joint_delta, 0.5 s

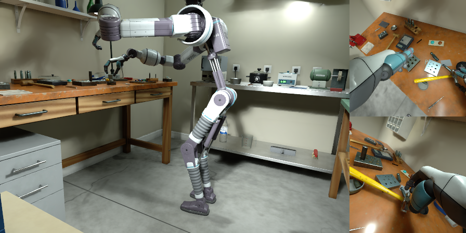R joints 79 31 -61 89 56 -45 12, 854 17 984, 20 24 -95, 73 61 31, 40, tips 21 28 154, 34 88 155, 9 88 154. L joints 98 47 -60 105 69 -111 109, 719 215 1179, -7 -39 -92, -52 -77 36, 0, tips 84 -118 98, 33 -101 129, 7 -105 138. Torso joints 500. Base. Camera -545 1629 1069, 43 -88 -21, -90 -44 4

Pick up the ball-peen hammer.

R495499499498498506497501t500500500i500500500m500499500 Lt500500500i500500500m500500500 B500500500
